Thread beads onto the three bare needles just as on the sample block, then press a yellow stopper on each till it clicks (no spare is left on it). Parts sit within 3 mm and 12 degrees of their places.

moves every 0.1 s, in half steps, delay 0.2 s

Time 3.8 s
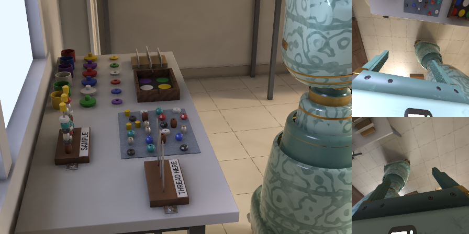C526 R532562661499600500498500600110e582493712 L546545491500600500498500600110e614483468

hold
L499500497
L495502493502498501500
L488504481502496504500e499524478
L480510467503496506500e495544465
L472520456505494507500e491560456
L464528447507492508500e484572452
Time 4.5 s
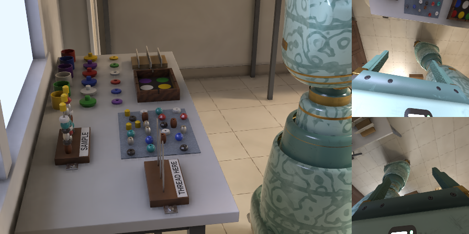C526 R532562662499600499498501600110e582493712 L544545488499600501497499600110e614485466

L457540443508490507500e476586449
L452554442506490506500e464598451
L447568448503490502500e453606457
L441578459502492501500e443606467
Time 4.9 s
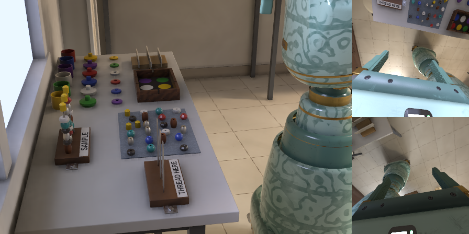C526 R532562661499600499498501600110e582493712 L537552477493600506491494599110e611501455

L438586471501494498500e434608478
L437590485498496496500
L438588496494498494500e426598501
L439580509494498494500e427582511
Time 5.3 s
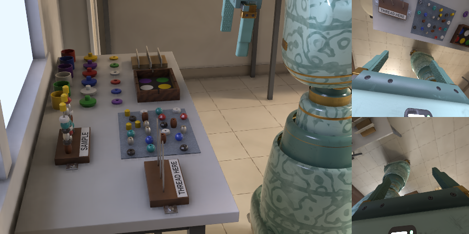C526 R531562661499600499498501600110e582493712 L524569468493599509485490598110e598524448

L443568518491502495500
L453556521490504497500
L463544520492502498500
L475528516494502499500
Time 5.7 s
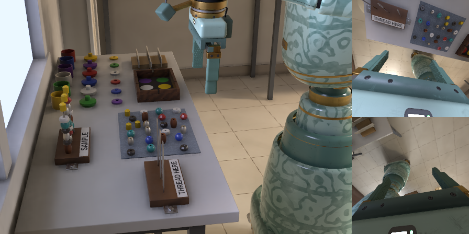C526 R531562661499600500498500600110e582493712 L511587469498600505484495599110e582543450

L485514510
L495504504
hold
hold
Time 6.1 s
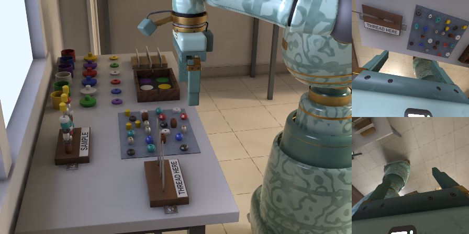C526 R531562661499600500498500600110e582493712 L505594472500600501486500599110e574550453

hold
L487518511498500499460
L472536521498500499460
L463550525498500499460
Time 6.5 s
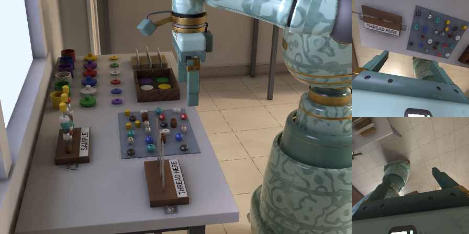C526 R532562661499600500498500600110e582493712 L505595472500600500486500599109e574550453

L462560526500500500460
L464568526500500500460
L468570523
L477558517
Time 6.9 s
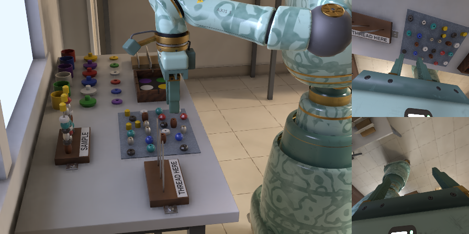C526 R531562661499600500498500600110e582493712 L497607478501600500486500599025e566558458

L485544510
L493524505
hold
hold
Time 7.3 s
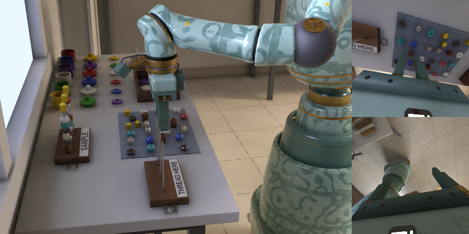C526 R531562661499600500498500600110e582493712 L492619481502600500486501599025e562565464

hold
hold
L500516500
L500534500
L501536498
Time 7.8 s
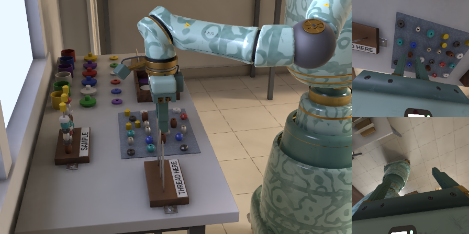C526 R531562661499600500498500600110e582493712 L492620481501600499486501599025e562566465

L501528498
L502516501
hold
hold
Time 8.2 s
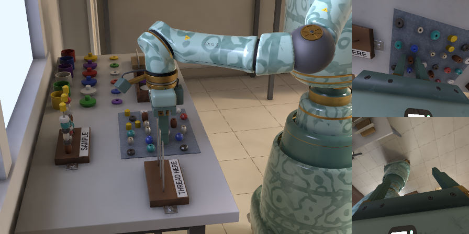C526 R531562661499600500498500600110e582493712 L492627481501600500486501599025e562569466

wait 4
L502498501
hold
hold
L501498498
hold
L500498500499500502475
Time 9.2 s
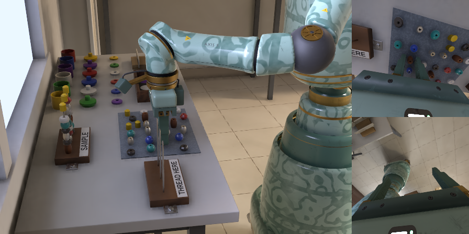C526 R531562661499600500498500600110e582493712 L492627481501600499486501599025e562569466

hold
hold
hold
L501484498
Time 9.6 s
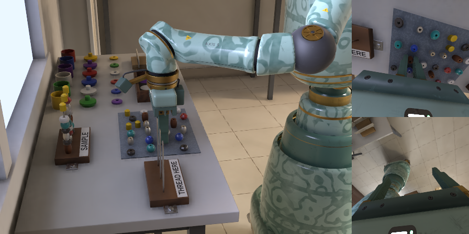C526 R531562661499600500498500600110e582493712 L492627481501600499486501599014e562569466

L501452498
L503426488
L503414467
L501414450
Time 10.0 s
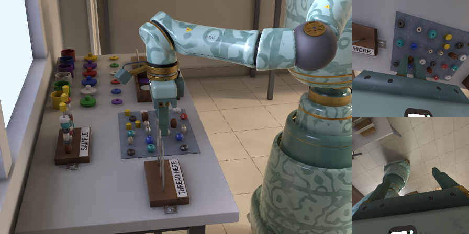C526 R531562661499600500498500600110e582493712 L492620481500600499486501599014e562567465

L503422435
L503430423
L502438416
L502448409
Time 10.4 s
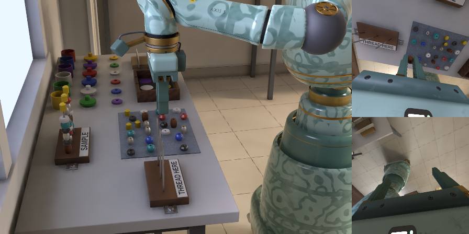C526 R531562661499600500498500600110e582493712 L493602468500600499486501599014e563557460

L500458403
L500472401497500501500
L500486396496500502500
L500502408
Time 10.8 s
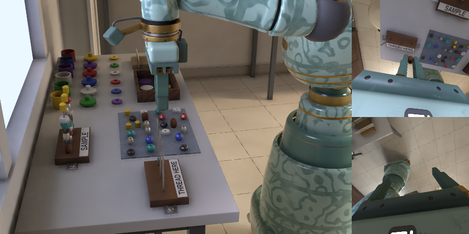C526 R531562661499600499498500600110e582493712 L493591448500600500486500599014e563551458

L502514429
L500516456
L499510481
hold
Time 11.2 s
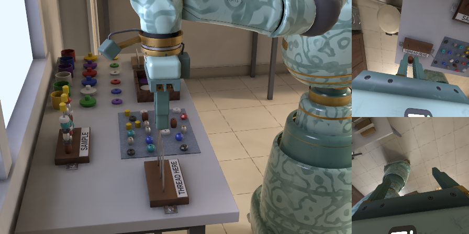C526 R531562661499600500498500600110e582493712 L494592430500600500486500599014e559549459

hold
hold
L502500501
L504500505
L504502505
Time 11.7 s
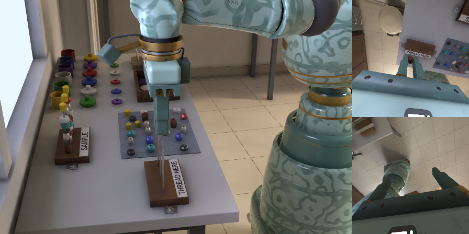C526 R531562661499600500498500600110e582493712 L493593429500600499486501599014e558549460

L503506502
L500510500
L500510500
L500510500
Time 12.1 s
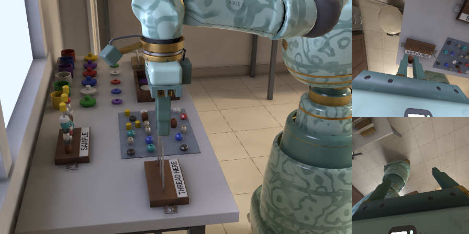C526 R532562661499600500498500600110e582493712 L494594430500600499486501599014e560549459

L500510500
L502510501
L502508501
L501506498
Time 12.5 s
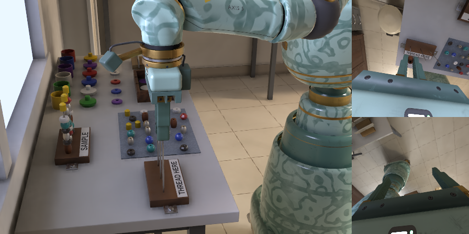C526 R532562661499600500498500600110e582493712 L494597430500600499486501599014e560550460

hold
hold
hold
L500526500
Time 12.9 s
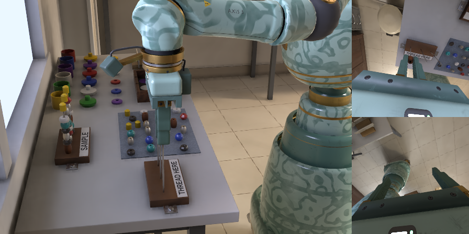C526 R531562661499600500498500600110e582493712 L494598429500600499486501599014e560551460

L500554500
L500566500
L500562500
L500554500
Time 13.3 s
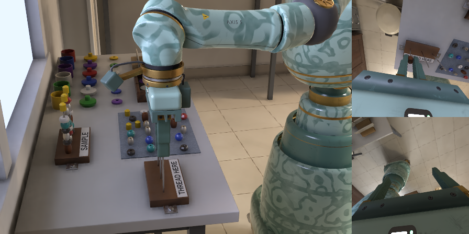C526 R531562661499600500498500600110e582493712 L494606429500600499486501599014e559553461

L500544500
L500526500
hold
hold
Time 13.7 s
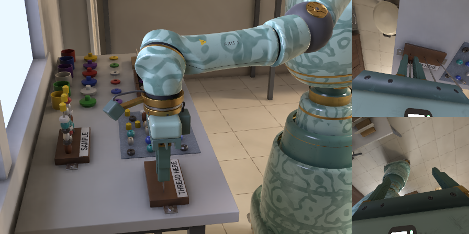C526 R531562661499600499498500600110e582493712 L494617429500600499486501599014e558558463

hold
L500498500500500500514
hold
hold
hold
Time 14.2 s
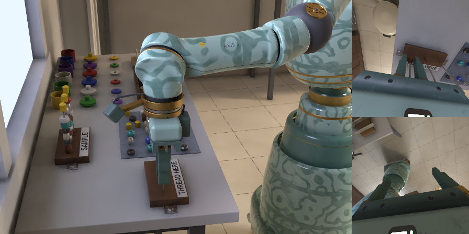C526 R531562661499600500498500600110e582493712 L494618429500600499486501599028e558558463

L502482501
L502450501
L502420501
L502402501
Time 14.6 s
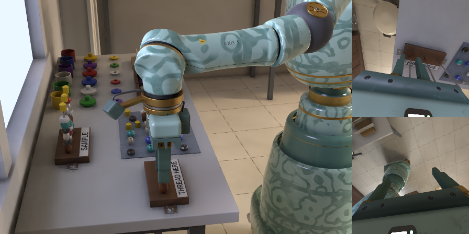C526 R531562661499600500498500600110e582493712 L494615429500600499486501599028e559558463

L506398513
L511406534
L515440557
L520490581
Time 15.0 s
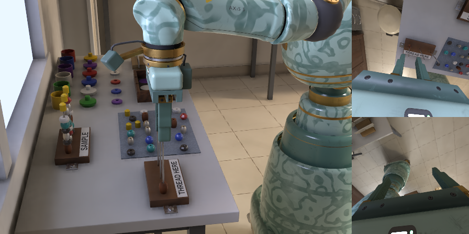C526 R531562661499600500498500600110e582493712 L494594432499600499486501599028e561551459

L523532592
L522560589504502498500
L519572583
L518578577
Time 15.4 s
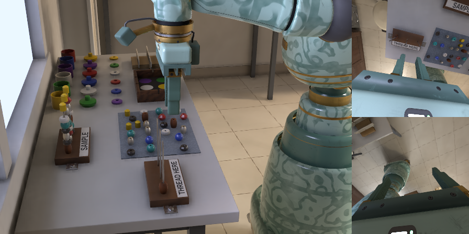C526 R532562661499600500498500600110e582493712 L498593449499600498486502599028e569550455

L517584570
L517586567
L513578558
L510562543
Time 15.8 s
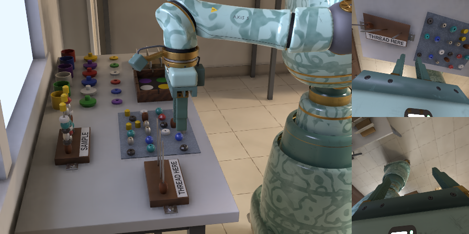C526 R532562661499600500498500600110e582493712 L502611465500600498487502599028e573556455

L508540526502500501500
L505516512
L501502503
hold
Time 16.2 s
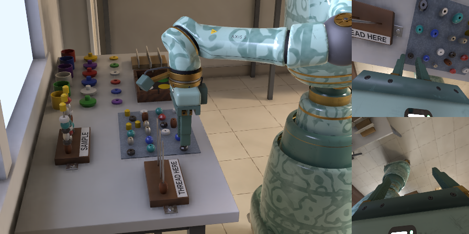C526 R531562661499600500498500600110e582493712 L504623473500600499487501599028e574562457

hold
L501510498
L501522498
L500524500e500520507
L498518499
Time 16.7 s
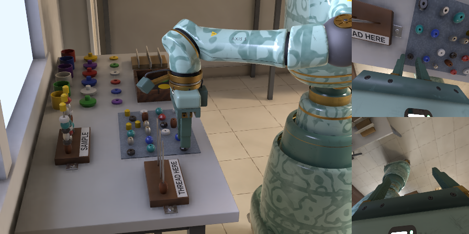C526 R532562661499600500498500600110e582493712 L504625473500600499487501599028e574562457

L500510500
hold
hold
L500500500500500500472
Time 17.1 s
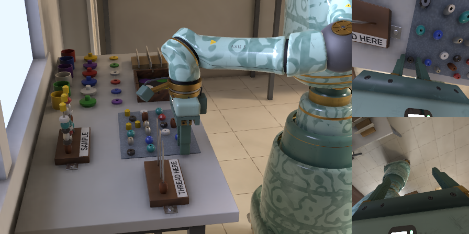C526 R532562661499600499498500600110e582493712 L503628473500600499487501599028e574565458

hold
hold
hold
L502494501
L501466498
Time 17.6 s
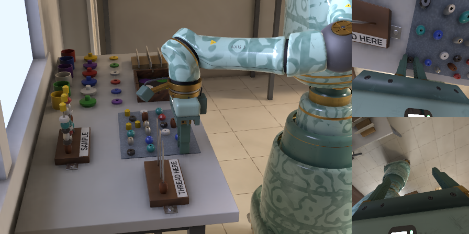C526 R531562661499600500498500600110e582493712 L503628473500600499487501599017e574565458

L500436493
L496418475
L491412456
L486418436
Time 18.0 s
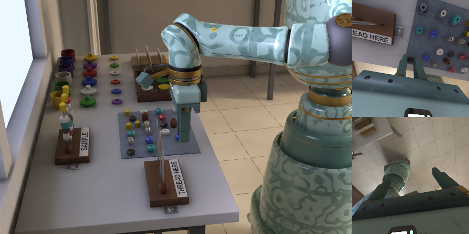C526 R532562661499600500498500600110e582493712 L503619471499600499487501599017e574562457

L482428423
L481440413
L478452406
L475466400
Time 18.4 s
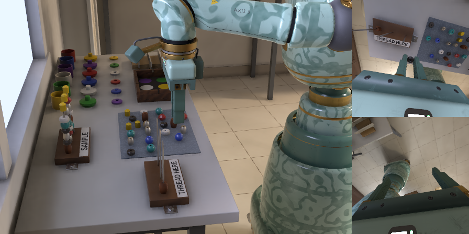C526 R532562661499600500498500600110e582493712 L500601456500600500487500599017e572554454

L476480401
L481496417
L485506438
L491506467
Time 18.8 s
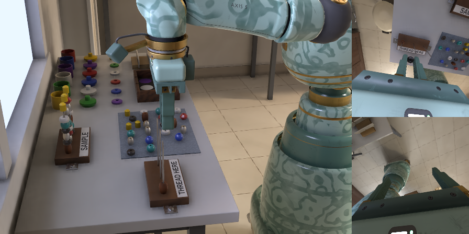C526 R531562661499600500498500600110e582493712 L495595435500600502487499599017e564551457

L497504489
L501502498
hold
hold
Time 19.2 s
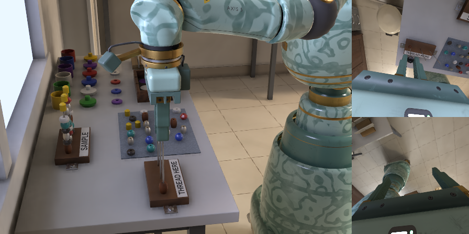C526 R531562661499600500498500600110e582493712 L494596429500600500487500599017e559550460

L500502500
L500506500
L500508500
L502508501
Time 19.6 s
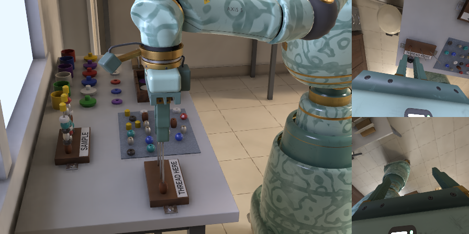C526 R531562661499600500498500600110e582493712 L494597429500600500487500599017e559551460

L502508501
L500506500
L500504500
hold
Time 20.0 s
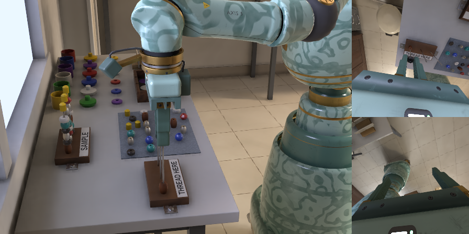C526 R532562661499600500498500600110e582493712 L494599429500600500487500599017e559552460

hold
hold
L500526500
L500552500
L500562500
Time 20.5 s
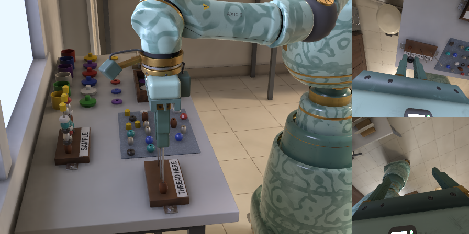C526 R531562661499600500498500600110e582493712 L494599429500600500487500599017e559552460

L500560500
L501552498
L500542500
L500524500
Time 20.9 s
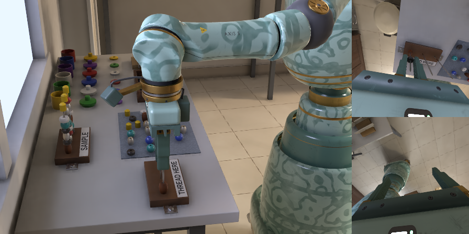C526 R531562661499600500498500600110e582493712 L494612429500600500487500599017e558556462

hold
hold
L500498500500500500510
L500498500500500500506
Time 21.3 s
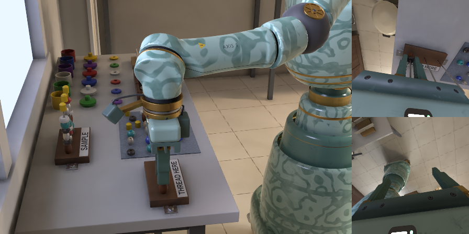C526 R532562661499600499498500600110e582493712 L494618429500600500487500599017e557558463

hold
hold
L502494501
L502466501
L502434501
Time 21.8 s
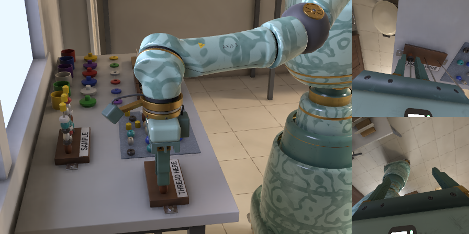C526 R531562661499600500498500600110e582493712 L494618429500600500487500599023e557558464

L502410501
L502398504
L505396519500498500500
L509404540
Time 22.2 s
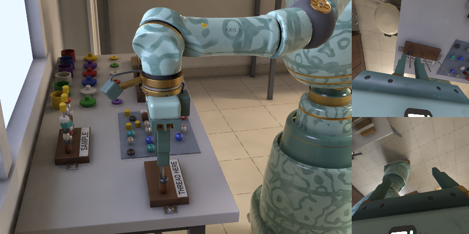C526 R532562661499600500498500600110e582493712 L494605430500600500487500599023e559554461

L513424565
L514448587501500498500
L518480601
L521508604
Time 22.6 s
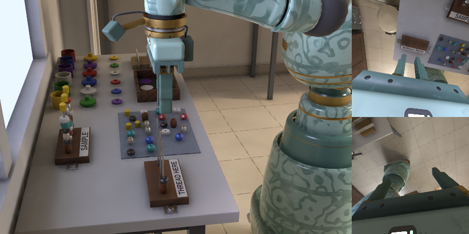C526 R532562661499600500498500600110e582493712 L495585438499600499486501599023e563548457

L521532604
L518546601
L516558592
L514568587
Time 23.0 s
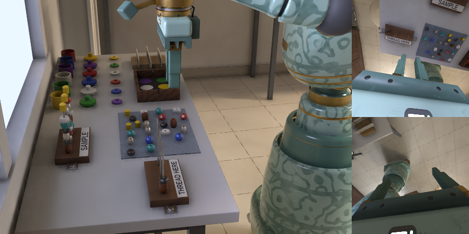C526 R532562661499600500498500600110e582493712 L498584460499600498486502599023e569547454

L512578579
L512582571e495546516
L511586564e495552520
L509586556
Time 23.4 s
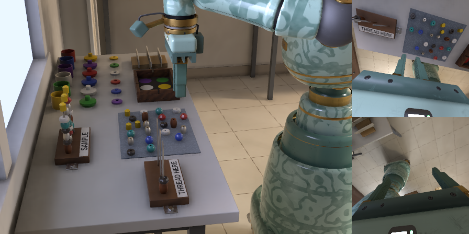C526 R532562661499600500498500600110e582493712 L501599478500600498486502599023e569553456

L508574542
L506556529
L503530515
hold
